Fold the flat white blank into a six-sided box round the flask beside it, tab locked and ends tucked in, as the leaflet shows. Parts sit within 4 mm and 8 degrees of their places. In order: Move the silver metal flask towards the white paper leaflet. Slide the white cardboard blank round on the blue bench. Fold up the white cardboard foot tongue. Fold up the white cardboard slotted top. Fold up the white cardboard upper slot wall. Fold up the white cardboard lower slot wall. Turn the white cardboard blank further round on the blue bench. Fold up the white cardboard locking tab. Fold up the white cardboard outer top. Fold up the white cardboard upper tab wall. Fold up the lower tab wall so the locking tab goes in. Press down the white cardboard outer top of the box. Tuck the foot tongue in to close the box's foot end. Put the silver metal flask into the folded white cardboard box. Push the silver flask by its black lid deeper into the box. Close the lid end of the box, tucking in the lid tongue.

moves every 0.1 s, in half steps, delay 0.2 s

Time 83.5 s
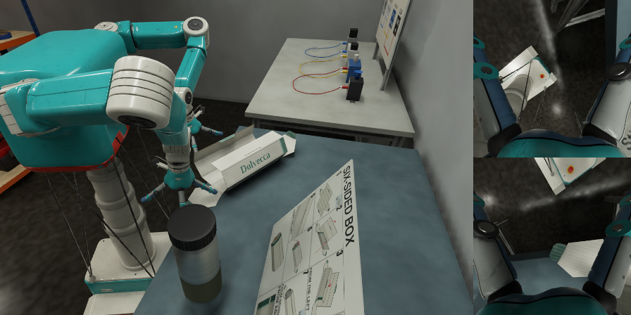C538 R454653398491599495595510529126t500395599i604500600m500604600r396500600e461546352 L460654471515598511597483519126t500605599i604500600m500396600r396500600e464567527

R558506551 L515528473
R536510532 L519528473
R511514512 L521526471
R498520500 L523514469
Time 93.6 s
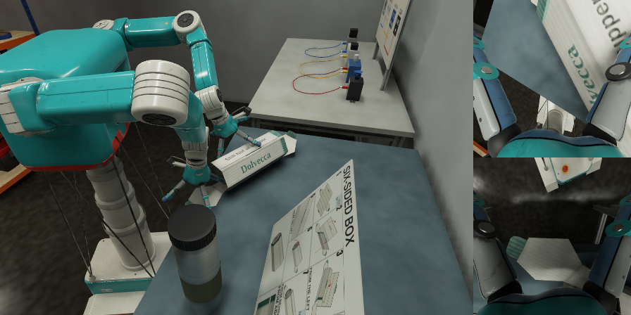C538 R466659409492600497590508543126t500395599i604500600m500605598r396500600e466552363 L499640455536590524579485440126t500605599i604500600m500396600r395500599e462558503

L498494500506506490500r494500488
Rm500500499 L496492498507512484500r497500495
L496490498507514484500r499500498
L498492498506508490500r499500499
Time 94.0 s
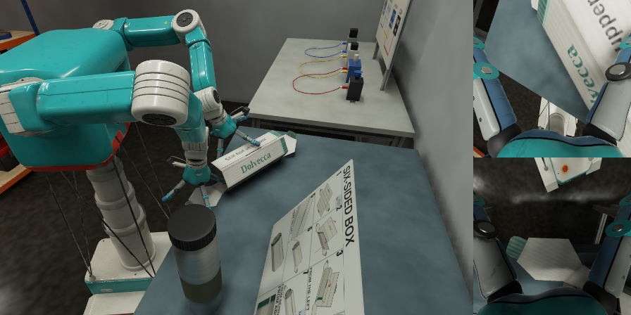C538 R466659409492600497590508543126t500395599i604500600m500605598r396500600e466552363 L499640456541588525576482437126t500605599i604500600m500396600r395500599e462557502

L500496500502502496500
hold
L500496500
Lr499500498
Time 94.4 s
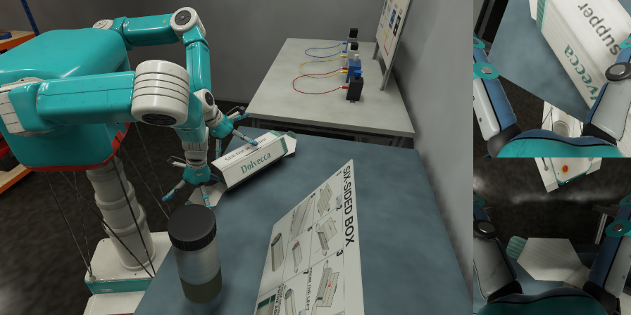C538 R466659409492600497590508543126t500395599i604500600m500605598r396500600e466552363 L499639455548584525571479433126t500605599i604500600m500396600r396500601e461555501

hold
hold
L500502502500500506500
L500506502498498510500
L500506502498498510500
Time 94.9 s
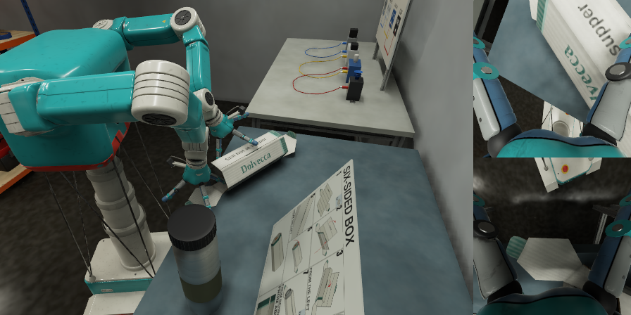C538 R466659409492600497590508543126t500395599i604500600m500605598r396500600e466552363 L499639455548584525571479433126t500605599i604500600m500396600r398500602e461555501

L500502502498498508500
Rm500499500 L498500504
L494498506
L492498506
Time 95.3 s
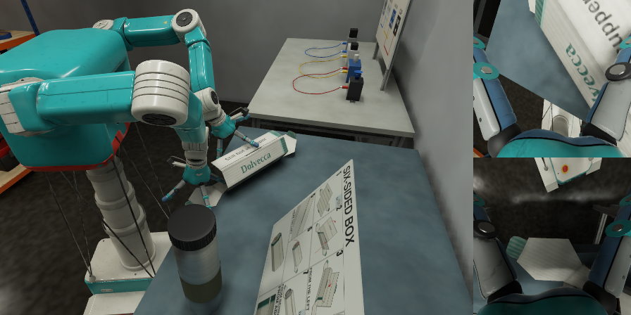C538 R466659409492600497590508543126t500395599i604500600m500605598r396500600e466552363 L499640456542587525574483434126t500605599i604500600m500396600r398500603e462556502

L494498506
hold
hold
hold
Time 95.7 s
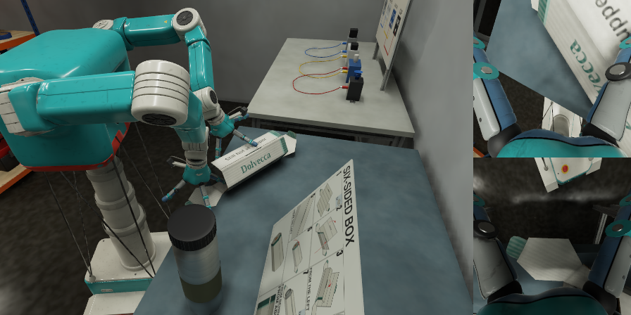C538 R466659409492600497590508543126t500395599i604500600m500605599r396500600e466552363 L498640457542587525573483434126t500605599i604500600m500396600r398500603e462556503

L498496500
L498486500e498488496
L500478500
L500482500
hold
Rm500499501
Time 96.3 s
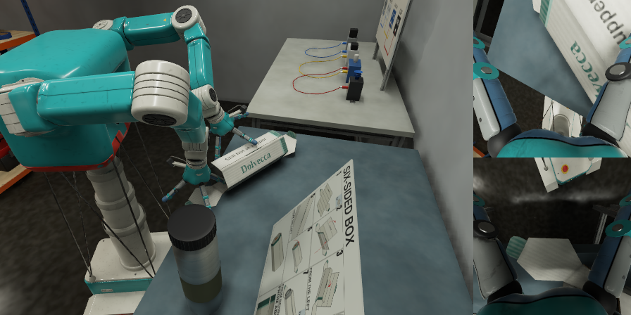C538 R466659409492600498590508543126t500395599i604500600m500605598r396500600e466552363 L497638457542587525573483434126t500605599i604500600m500396600r398500603e461554504

hold
hold
L502508498
L502516496
L502514498
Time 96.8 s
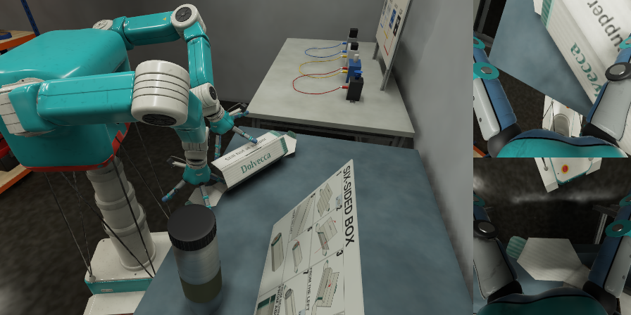C538 R466659409492600497590508543126t500395599i604500600m500605599r396500600e466552363 L498637457542587525574483434126t500605599i604500600m500396600r398500603e461553504

L500508500
L498502502
L496500504
L494500504
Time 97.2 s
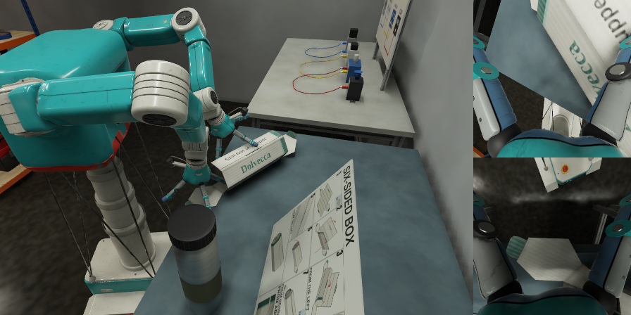C538 R466659409492600497590508543126t500395599i604500600m500605599r396500600e466552363 L498640457542587525574483434126t500605599i604500600m500396600r398500603e462555503

L494498506
L496498504
Rm500499502
hold
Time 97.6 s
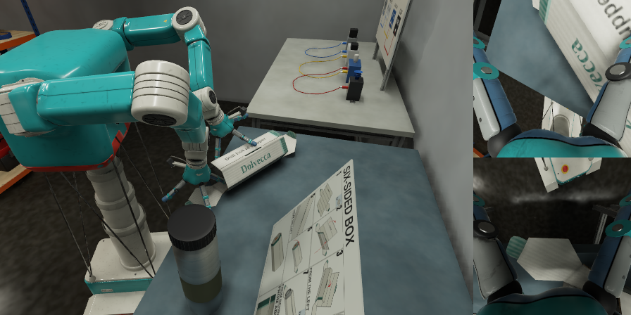C538 R466659409492600497590508543126t500395599i604500600m500605599r396500600e466552363 L497640458542587525573483434126t500605599i604500600m500396600r398500603e462555504

L500498500
L500488500
L498478500
L498482500
Rm500499501 L500490500
L500496500
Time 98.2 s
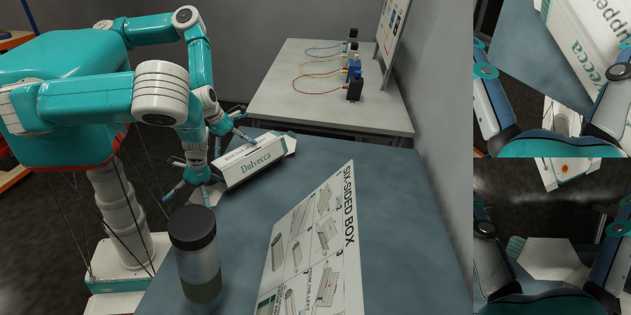C538 R466659410492600498590508543126t500395599i604500600m500605599r396500600e466552363 L497638458542587525574483434126t500605599i604500600m500396600r398500603e462554504

Rm500499501
hold
hold
L494480506
R496504496 L487456517
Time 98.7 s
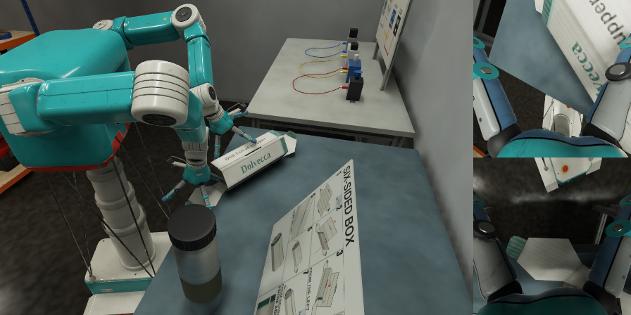C538 R466659409492600497590508543126t500395599i604500600m500605599r396500600e466552363 L497637458542587525574483434126t500605599i604500600m500396600r398500603e462553504

R489504486 L482430533502506502500
R483504475 L482416547504514504500
R474504457 L497422568508534506500
R467504445 L514438585513556511500
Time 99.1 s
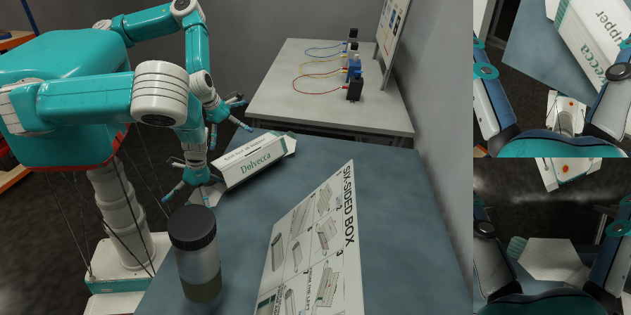C538 R465659408492600498590508543126t500395599i604500600m500605598r396500600e466552362 L494627463542587524571485432126t500605599i604500600m500396600r398500603e461546509

R463504442e481512443 L524446595517566513500e471456613
R463504440e477518437 L528448595517568513500e463462612
R461504438496502506500e475514439 L528448593517570513500
R463504442m500498502e471518437 L528448595517570513500
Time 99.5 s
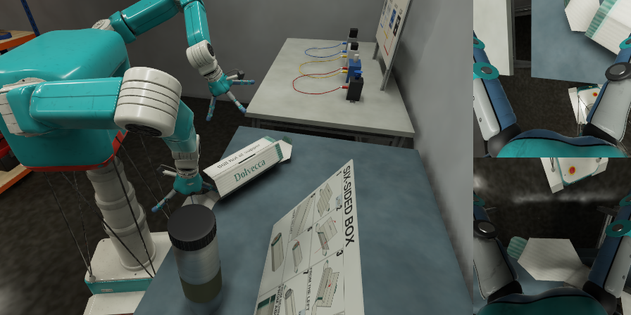C538 R460659398492600498590508544126t500395599i604500600m500605598r396500600e463552353 L498613481544589515538496408126t500605599i604500600m500396600r398500602e456534531

R468504451e474518449 L530448595517570513500
R476504463 L528450587515566513500
L517470553510542508500
R496504496 L505490520
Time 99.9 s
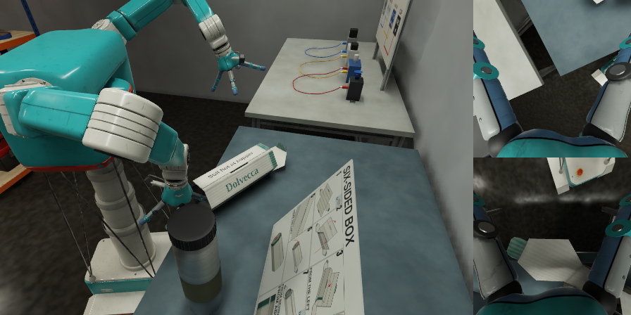C538 R454659388492600497590508544126t500395599i604500600m500605598r396500600e456554340 L504603502540592504487509401126t500605599i604500600m500396600r398500602e446530554

R496504500
hold
R496504498
L500498500
